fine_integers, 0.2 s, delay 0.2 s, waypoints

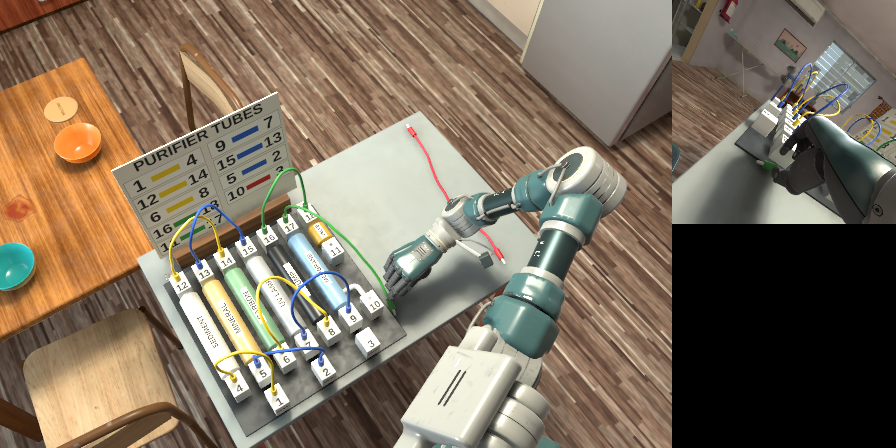R 288 -345 849, 18 44 -88, 35 81 47, 10, tips 15 29 124, 15 64 125, 6 43 74, -10 40 66, -22 39 60. Base. Camera 131 190 2092, 25 -43 -87, -87 -49 -1
28766,-34534,84908,5960,29041,7367,1002,1531,2890,12403,1504,6439,12513,642,4345,7421,-992,4002,6604,-2162,3888,5959,0,0,0

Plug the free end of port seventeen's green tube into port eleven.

28968,-34524,84660,6242,29166,7179,913,1527,2895,12404,1463,6453,12484,631,4348,7393,-995,4001,6609,-2139,3891,5970,-8,5,6
